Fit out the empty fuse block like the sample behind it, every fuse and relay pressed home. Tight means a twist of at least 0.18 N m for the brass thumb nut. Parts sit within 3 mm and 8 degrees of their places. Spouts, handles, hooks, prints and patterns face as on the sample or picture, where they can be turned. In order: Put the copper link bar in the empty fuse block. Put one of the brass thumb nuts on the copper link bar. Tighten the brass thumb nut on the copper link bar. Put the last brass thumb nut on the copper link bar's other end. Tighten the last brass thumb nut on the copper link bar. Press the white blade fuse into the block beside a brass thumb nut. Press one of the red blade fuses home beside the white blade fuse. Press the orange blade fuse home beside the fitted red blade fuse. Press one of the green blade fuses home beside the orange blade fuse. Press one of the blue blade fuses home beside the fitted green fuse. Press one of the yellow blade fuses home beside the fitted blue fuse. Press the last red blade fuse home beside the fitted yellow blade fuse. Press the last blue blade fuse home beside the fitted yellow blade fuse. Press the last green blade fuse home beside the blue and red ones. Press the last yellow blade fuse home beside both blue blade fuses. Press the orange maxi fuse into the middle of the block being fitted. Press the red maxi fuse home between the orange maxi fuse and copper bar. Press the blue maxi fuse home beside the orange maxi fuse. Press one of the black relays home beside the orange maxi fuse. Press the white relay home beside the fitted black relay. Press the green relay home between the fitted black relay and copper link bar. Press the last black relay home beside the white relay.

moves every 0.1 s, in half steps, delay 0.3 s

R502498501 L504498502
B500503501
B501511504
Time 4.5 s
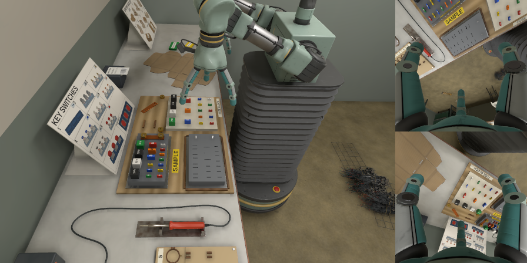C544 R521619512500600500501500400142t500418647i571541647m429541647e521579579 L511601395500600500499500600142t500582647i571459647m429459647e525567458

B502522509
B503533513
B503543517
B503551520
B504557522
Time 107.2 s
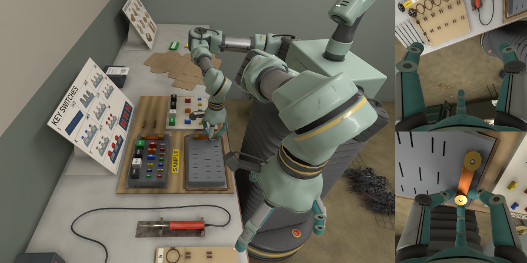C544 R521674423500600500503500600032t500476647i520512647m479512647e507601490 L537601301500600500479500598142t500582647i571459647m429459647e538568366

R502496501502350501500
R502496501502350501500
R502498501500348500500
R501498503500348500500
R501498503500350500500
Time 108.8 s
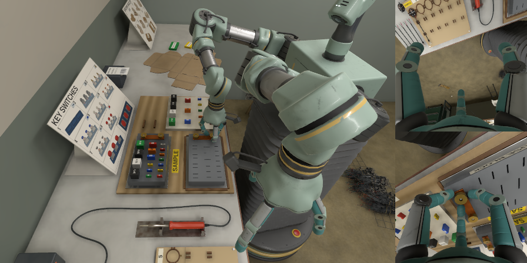C544 R521674423500600500419500442032t500476647i520512647m479512646e509585486 L537601301500600500479500598142t500582647i571459647m429459647e538568366

R499496502500624500500i499500499m504498500
R501498503500640500500t500503499i498499499m501499500
R502498501500648500500t500509497i491497496m505496497e493544510
R502498501499650502500t500514494i485493492m511492493
R502498501499650502500t500516493i482491490m514490491
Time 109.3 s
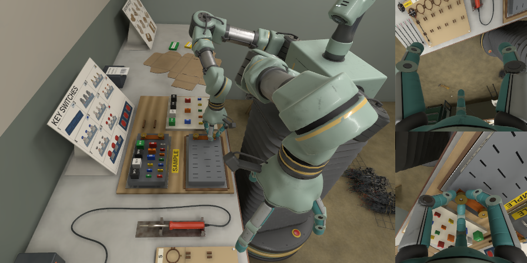C544 R521674423500600500401500511023t500480647i518509647m484510647e508590487 L537601301500600500479500598142t500582647i571459647m429459647e538568366

R501498503499650502500i483490491
R501496503500650500500i484490492
R501496503498652499500t500514493i485490492
R501496503500652500500
R502498501500652500500
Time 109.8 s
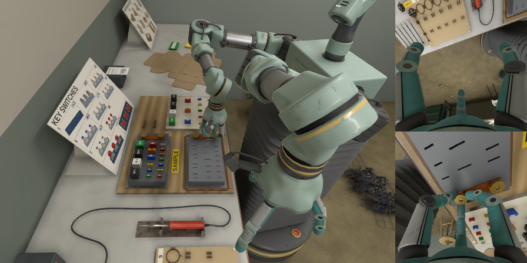C544 R522674423500600500465500594019t500482647i515509646m485509646e507599489 L537601301500600500479500598142t500582647i571459647m429459647e538568366

R502496501500650500500
R502496501499650502500
R501496503499650502500
R501496503500650500500
R501496503500650500500
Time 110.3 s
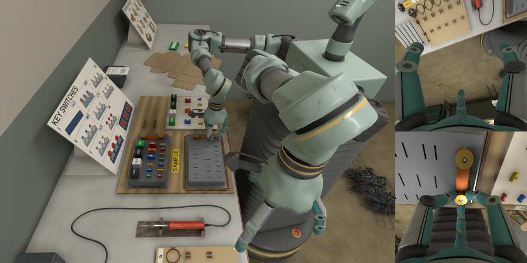C544 R522674423500600500560500580019t500482647i515509646m484509646e506608491 L537601301500600500479500598142t500582647i571459647m429459647e538568366

R502496501500652500500
R502496501500652500500e506556496
R502496501500650500500
R501496503498650499500i486489491m515491491
R501496503499642502500
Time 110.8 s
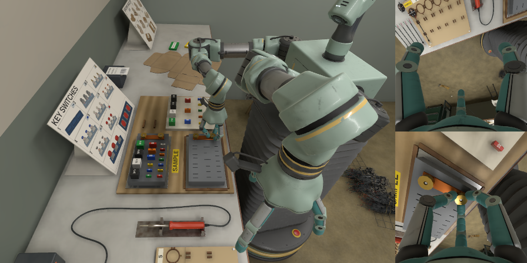C544 R522674423500600500596500471019t500483647i515509647m484509646e507618491 L537601301500600500479500598142t500582647i571459647m429459647e538568366

R502496501499602502500
R502496501500554500500
Rt500511495i487490492m512491493
R501496503500504500500t500509496i489492494m509493495
hold
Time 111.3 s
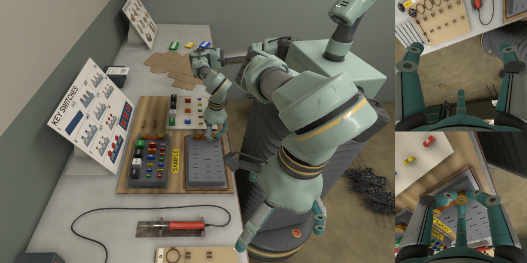C544 R522674423500600500541500409019t500483646i516509647m485510646e509627490 L537601301500600500479500598142t500582647i571459647m429459647e538568366

hold
R502496501500484500500t500505498i494496497m505496498
R501496503500466500500t500501500i499500500m501500500
R501496503500432500500t500499500i501501500m499501500
R501496503499402502500t500497500i503500500m498502500
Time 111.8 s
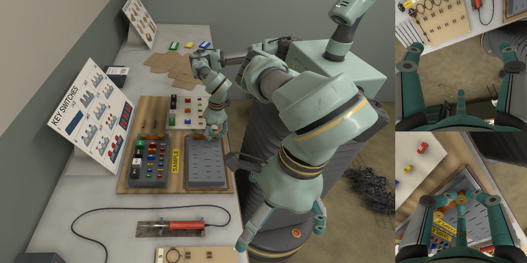C544 R522674423500600500539500408020t500482647i516509647m485510646e509627491 L537601301500600500479500598142t500582647i571459647m429459647e538568366

R502498501500376500500t500496499i504500499m497502499
R502498501500360500500t500496499i503501499
R502498501500354500500t500497500i503501500
R502498501500350500500i501501500m499500500
R504498502500350500500
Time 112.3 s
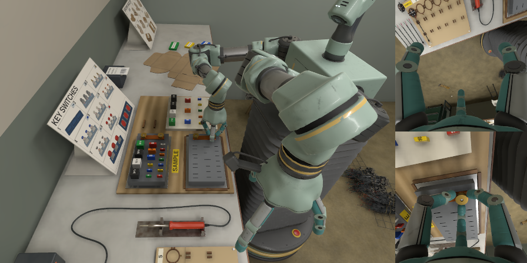C544 R521674423500600500594500466029t500478646i520511646m481512646e507619491 L537601301500600500479500598142t500582647i571459647m429459647e538568366

R504496502500350500500i500501500m499500501
R502496501500350500500
R502496501499350502500m499500501
R502498501500350500500e500462496
R502498501500350500500
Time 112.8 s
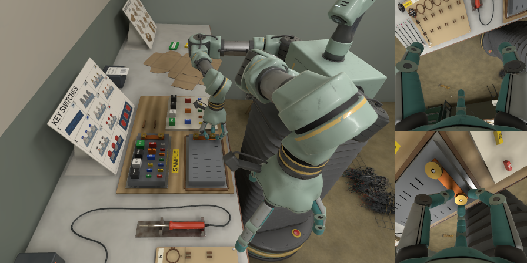C544 R521674423500600500580500561031t500476647i521512647m480512646e506608491 L537601301500600500479500598142t500582647i571459647m429459647e538568366

R502498501500350500500
R502498501499350502500
R502498501500350500500
R502498501500348500500
R502496501500348500500
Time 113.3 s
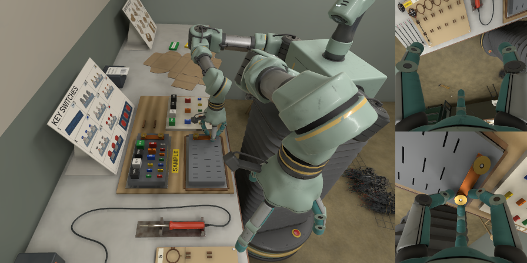C544 R521674423500600500481500598032t500476647i521512647m479512647e507599490 L537601301500600500479500598142t500582647i571459647m429459647e538568366

R501496503500350500500
R501496503500350500500
R501498503500350500500
R502498501499350502500
R504498502500358500500
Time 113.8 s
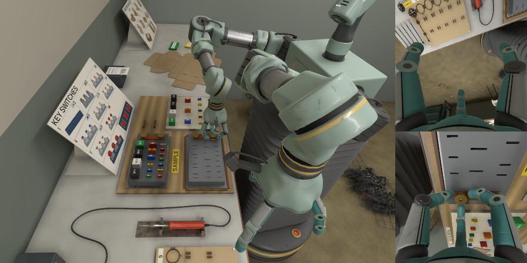C544 R521674423500600500401500516032t500476647i521512647m479512647e508591488 L537601301500600500479500598142t500582647i571459647m429459647e538568366

R502498501500398500500
hold
hold
R502498501500496500500
hold
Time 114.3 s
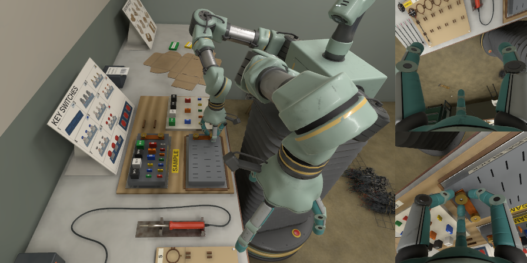C544 R521674423500600500418500442032t500476647i521512647m479512647e509585486 L537601301500600500479500598142t500582647i571459647m429459647e538568366

hold
Rt500505500i496498500m505497500
hold
Rt500505500i496498500m505497500
Rt500501500i496497500m505497500
Ri496497500
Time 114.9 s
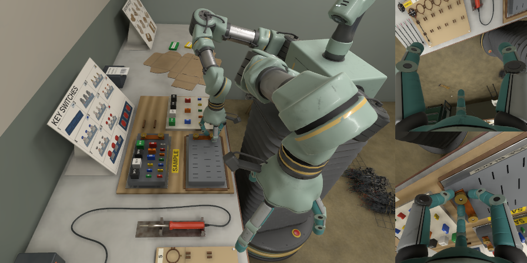C544 R521674423500600500419500442026t500480647i519511647m482510647e509585486 L537601301500600500479500598142t500582647i571459647m429459647e538568366

Rt500506497i494497497m506496496
Rt500515493i485492491m516491490
Rt500522489i476487484m525486483
Rt500522488i475486483m526485482
hold
hold
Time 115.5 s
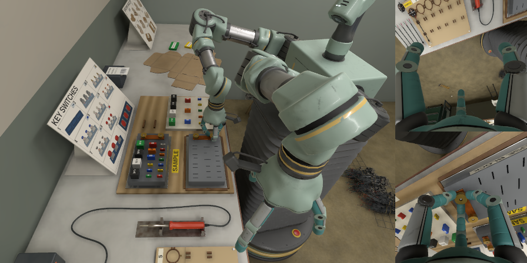C544 R522674423500600500419500442019t500483646i515509646m486508646e509586486 L537601301500600500479500598142t500582647i571459647m429459647e538568366

Rt500520489i476485483
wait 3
R502496501499510502500
R502496501499522502500
R502498501500544500500
R502498501500564500500
R502496501500582500500t500515493i482490490m518488489
R502496501500592500500t500514493i483490490m517488489
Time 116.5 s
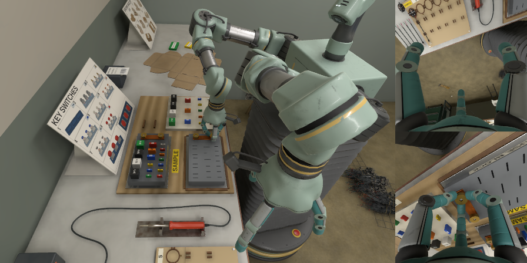C544 R522674423500600500413500451018t500483646i516508646m486509646e508586486 L537601301500600500479500598142t500582647i571459647m429459647e538568366

R502498501500596500500t500515493i481490489m518488488
R502498501500598500500i482490490m517488489
R502498501499598502500t500515493
R502496501499598502500t500516492i481490489m518488488
R502496501499598502500
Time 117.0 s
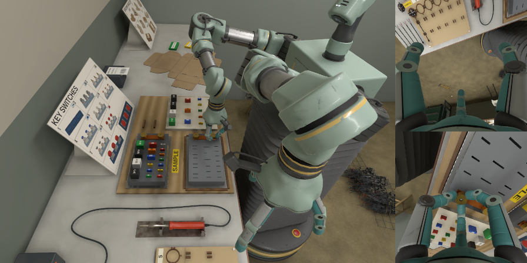C544 R522674423500600500401500515019t500482646i516508646m486509646e508590487 L537601301500600500479500598142t500582647i571459647m429459647e538568366

R502498501498600499500t500517492i480489488m520487487
R500498500498600499500
R500496500500600500500t500518491i479488487m521486486
R500496500500598500500t500520490i477487485m523485484
R500496500500598500500t500521489i476486484m524484483
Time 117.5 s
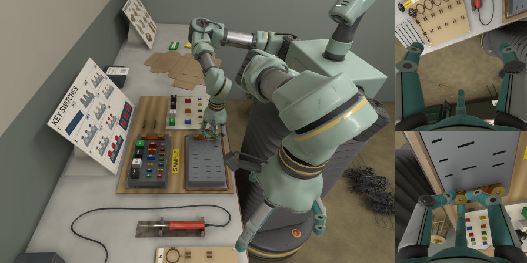C544 R522674423500600500442500582019t500482646i515509646m486508646e507595489 L537601301500600500479500598142t500582647i571459647m429459647e538568366

R500498500500598500500
R499496502499600502500
R499496502499600502500
R499496502499600502500
R499496502500598500500
